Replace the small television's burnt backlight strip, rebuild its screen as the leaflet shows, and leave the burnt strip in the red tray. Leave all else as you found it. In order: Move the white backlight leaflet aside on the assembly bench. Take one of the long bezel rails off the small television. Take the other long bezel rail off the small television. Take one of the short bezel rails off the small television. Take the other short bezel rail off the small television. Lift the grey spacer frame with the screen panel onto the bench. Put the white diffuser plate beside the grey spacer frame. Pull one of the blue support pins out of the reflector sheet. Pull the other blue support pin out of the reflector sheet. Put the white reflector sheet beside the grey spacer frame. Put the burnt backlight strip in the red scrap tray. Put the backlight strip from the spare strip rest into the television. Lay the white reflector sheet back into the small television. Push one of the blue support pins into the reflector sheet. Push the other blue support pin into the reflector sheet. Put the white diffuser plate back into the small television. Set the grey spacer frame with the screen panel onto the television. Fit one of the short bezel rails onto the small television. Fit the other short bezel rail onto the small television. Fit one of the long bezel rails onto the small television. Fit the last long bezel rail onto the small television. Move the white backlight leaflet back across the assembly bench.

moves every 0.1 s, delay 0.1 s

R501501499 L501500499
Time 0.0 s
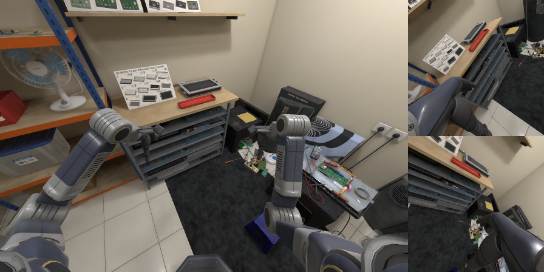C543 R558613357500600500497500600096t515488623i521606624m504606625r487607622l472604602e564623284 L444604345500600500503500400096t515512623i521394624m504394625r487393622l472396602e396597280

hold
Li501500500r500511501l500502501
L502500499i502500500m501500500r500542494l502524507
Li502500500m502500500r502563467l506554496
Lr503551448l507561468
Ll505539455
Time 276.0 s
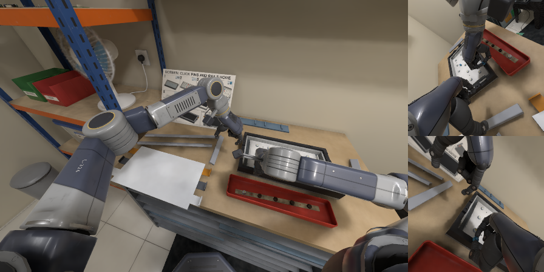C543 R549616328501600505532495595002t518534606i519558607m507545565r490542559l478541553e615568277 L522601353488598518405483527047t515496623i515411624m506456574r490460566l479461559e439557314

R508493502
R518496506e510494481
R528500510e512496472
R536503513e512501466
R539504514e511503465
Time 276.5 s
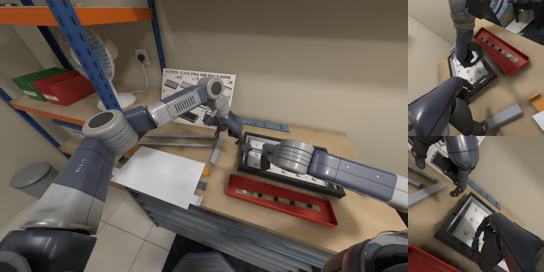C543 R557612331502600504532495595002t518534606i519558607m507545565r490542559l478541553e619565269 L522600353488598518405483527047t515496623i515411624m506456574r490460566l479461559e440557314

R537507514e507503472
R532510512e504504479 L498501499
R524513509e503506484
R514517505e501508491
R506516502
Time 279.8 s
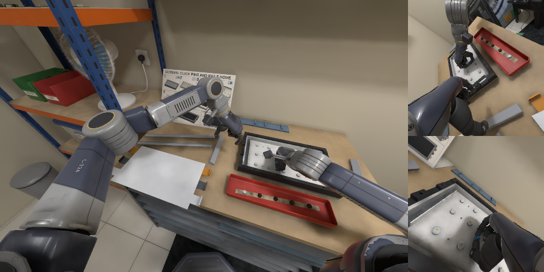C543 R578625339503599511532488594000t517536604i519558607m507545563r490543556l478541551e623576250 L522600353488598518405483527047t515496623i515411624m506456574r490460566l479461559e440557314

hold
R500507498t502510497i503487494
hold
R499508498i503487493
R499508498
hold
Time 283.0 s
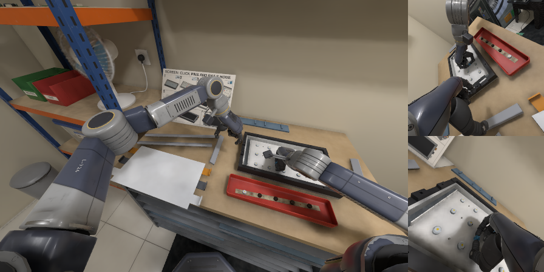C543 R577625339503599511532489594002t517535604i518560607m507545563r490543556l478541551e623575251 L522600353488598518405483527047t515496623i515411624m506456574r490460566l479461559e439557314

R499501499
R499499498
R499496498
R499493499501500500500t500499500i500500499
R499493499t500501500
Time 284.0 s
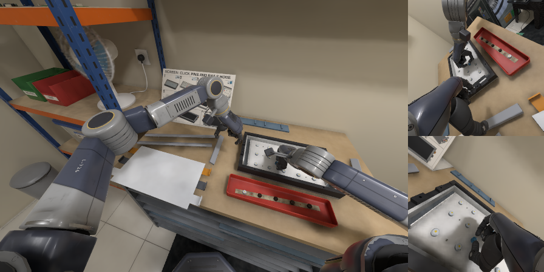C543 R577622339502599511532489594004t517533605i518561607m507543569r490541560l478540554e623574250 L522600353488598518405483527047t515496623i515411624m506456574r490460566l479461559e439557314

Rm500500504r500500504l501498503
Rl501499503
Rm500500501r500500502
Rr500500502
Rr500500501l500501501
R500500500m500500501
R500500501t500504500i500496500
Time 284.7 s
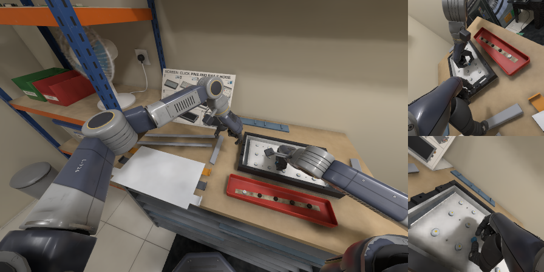C543 R577622339502599511532489594005t517532606i518562608m507543574r490540566l479539559e623574250 L522600353488598518405483527047t515496623i515411624m506456574r490460566l479461559e439557314

Ri500495500
Rt500504500i500495500
Ri501495500
Ri500495500
Rt500501500i500495499
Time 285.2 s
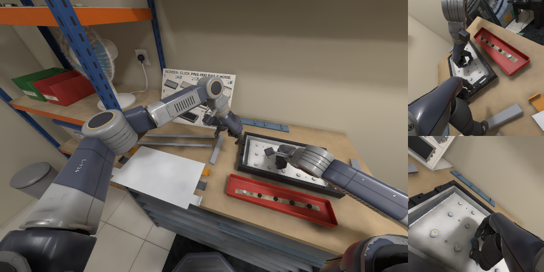C543 R578622339502599511532489594000t517536606i519556608m507543574r490540566l479539559e623574251 L522600353488598518405483527047t515496623i515411624m506456574r490460566l479461559e439557314

Rt500502500i500496499
Rt500503500
Rt501502498i501496498m500500499r500500499
Rt502507495i502492495m500500497r500500497l500500497
Rt502511493i503488492
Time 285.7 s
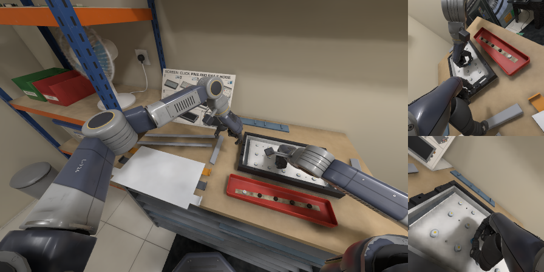C543 R578622339502599511532489594000t517537606i519552608m507543574r490540565l479539559e623574251 L522600353488598518405483527047t515496623i515411624m506456574r490460566l479461559e439557314

Rm500500497r500500497l501500497
Rt501513493i501488492m500500497r500500497l501501498
R500502499m500500497l501501498
R500503499m500500497r500500497l500500498
R500505499m500500497l500500498
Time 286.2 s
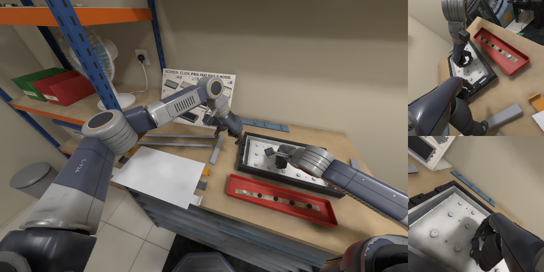C543 R578622339502599511532488594000t517537606i519552608m507543569r490540561l479540555e623574251 L522600353488598518405483527047t515496623i515411624m506456574r490460566l479461559e439557314

R500507498m500500497r500501497l500500498
R500508498
R500509498m500500497r500501498l500501498
R500510498
R500511498t502512494m500501498r499501498
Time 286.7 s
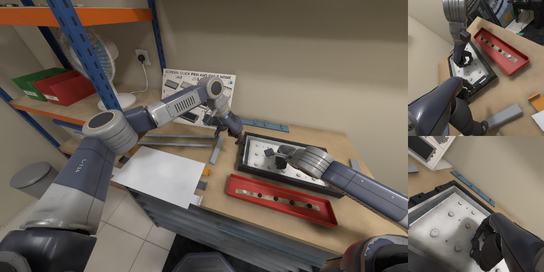C543 R578623340503599512532488594000t517537606i519553608m507543564r490541557l479541552e623575251 L522600353488598518405483527047t515496623i515411624m506456574r490460566l479461559e440557314

hold
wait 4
R500507497
R500502497
R500491497e502488501
R500479497e503482501
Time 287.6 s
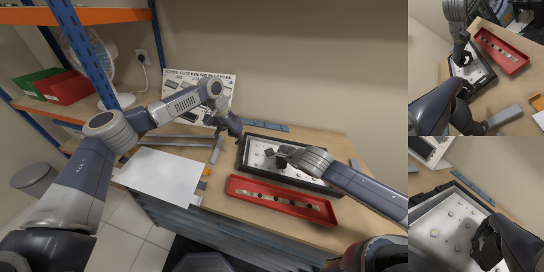C543 R578622339502599511532489594000t517537606i519552608m507544563r490542556l478541551e623574250 L522600353488598518405483527047t515496623i515411624m506456574r490460566l479461559e440557314

R499469498t502512493i503488492m500501500r500501500l500501500e502480503
R499468498t501512494e501480504
R498476499e502484502
R498488499
R499496499
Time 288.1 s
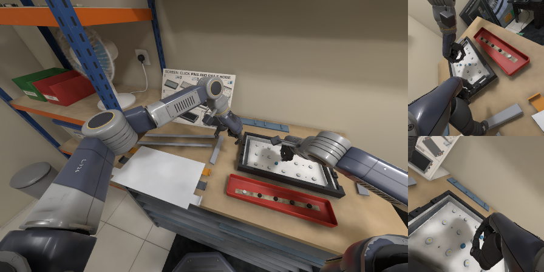C543 R578608339502599511532488594000t518540606i519550607m507545563r490543556l478542551e624565251 L522600353488598518405483527047t515496623i515411624m506456574r490460566l479461559e439557314

hold
hold
Rt501509495i502493495m500501498r500501498l500501498
Rt501503498i501498498m500501497
Rt500500499i500500499m500500499r500501499l500500499
R499500499m500499503r500499502l501498502
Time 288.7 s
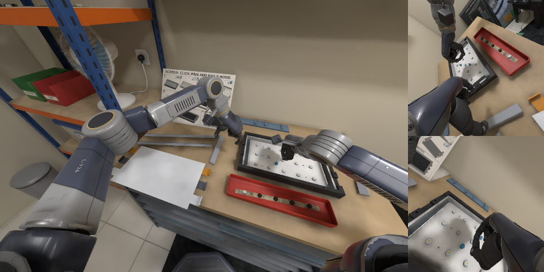C543 R578608338502599511532489594000t518540606i520550607m507546561r490543555l478543549e624565251 L522600353488598518405483527047t515496623i515411624m506456574r490460566l479461559e439557314

Rm500498505r500499504l501498504
Rm499499505r500498504
Rr500499503l501499503 Lt500502501i501497501m499500505
Rm500500502 Lt500508502i504491502m499497523
Rm500500502r500500501 Lt500512501i506490501m499475543
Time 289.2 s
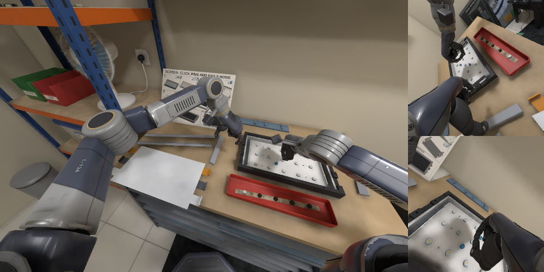C543 R578608338502599511532489594000t517539605i519551607m506544566r490541559l479540554e624565251 L522600353488598518405483527050t515497623i516408624m506457578r490460566l479461559e439557314

Lt500513499i506492500m500443543
Li505493499m501442526
Li503494499m502465506
Lm501486499
Lt500501500m500495500
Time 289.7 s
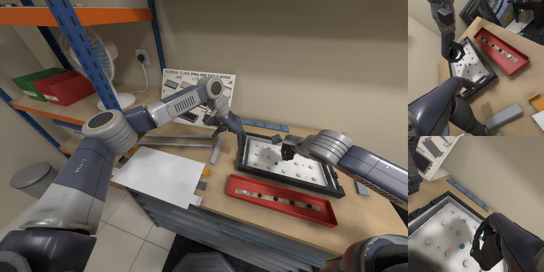C543 R578608338502599511532489594000t517539605i519551607m506544568r490542560l479540554e624565251 L522600353488598518405483527096t515511623i524394624m506398625r490460566l479461559e439557314

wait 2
Rt500501500i500499501
Rt500496506i499508510m500499507
Rt498479517i498526518m499505531r500500502l500500501
Rt498460518i500543516m498529551l500500502
Rt498457511i505542507m497553547
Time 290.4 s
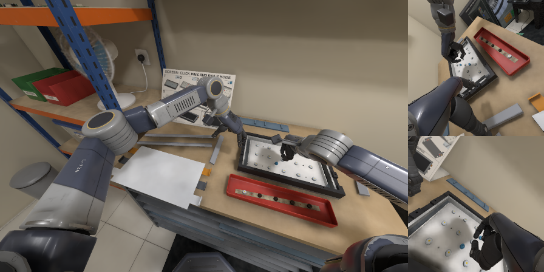C543 R578608338502599511532489594004t517533613i518561618m507542579r490541560l479540555e624565251 L522600353488598518405483527096t515512623i524394624m506393625r490460566l479461559e439557314

Rt501470502i505526500m499550526r500500502l500500502
Rt500486498i505510498m503531506r500500502
Rt500495499i502505499m503517500r500500502l500500502
Rr500500502
Rm501506500
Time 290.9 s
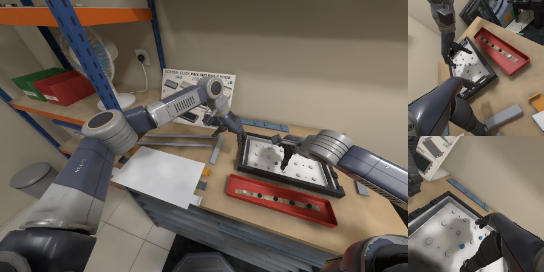C543 R578608338502599511532489594096t516489623i523602626m505600626r490541564l478540558e624565251 L522600353488598518405483527096t515512623i524394624m506393625r490460566l479461559e439557314

Rr500499501
Rr500499501l501499501
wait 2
R496501497500498500500 L494501497
R490501495500496500500t499504501i500497501m500499500 L486501495500500499500t500499501i500502501m500502500
R481501491500492499500t499514501i500486501m500490499 L473503491499500498500t500491501i500510501m500510500
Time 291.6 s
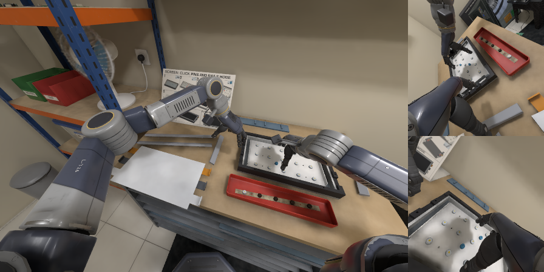C543 R577608338502599511531489594096t516488623i524606624m506606626r490540566l479539559e624565251 L521600353488598518405483527096t515512623i524394624m506393625r490460566l479461559e438557314

R472501488501487499500t500516501i500484501m500489500 L460505487498499497500t500488501i500511501m500512500e458507493
R466502486501484499500t500513500i500488500m500488500 L451505484498499497500t500486501i500512500m500511500e450509488
R464502485500483499500t500511500i500489500m500488500 L448505483498500497500i500511500m500512500e448511483
R463502485500482499500t500514500i500488500m500488500 L448506484497500496500i500512500m500512500e451510479
R463502486501482500500t500514500i500488500m500488500 L448506485497499497500t500497498i500512500m500512500
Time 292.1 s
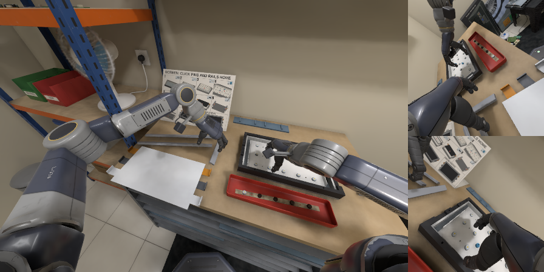C543 R563609332501599512507488599068t515506624i523588625m506591625r490540566l479539559e624566252 L500602346493598516404489526072t515496626i524410625m506408626r490460566l479461559e415562309

R462502487501483500500t500512500i500488500m500488500e499498514 L447505486497499497500t500492499i500511500m500512500
R461503486500483499500t500509500i500488500m500488500 L447505486498500497500t500490500i500512500m500512500
R461503486500482499500t500509500i500488500m500488500 L447506487498500497500t500489500i500512500m500512500e465512469
R461502487501482500500t500509500i500495500m500488500 L447506488497499497500t500489500i500513500m500513500e469510468
R462502487501482500500t500503500i500494500m500493500 L447506490497499497500t500490500i500506500m500508500e473510468
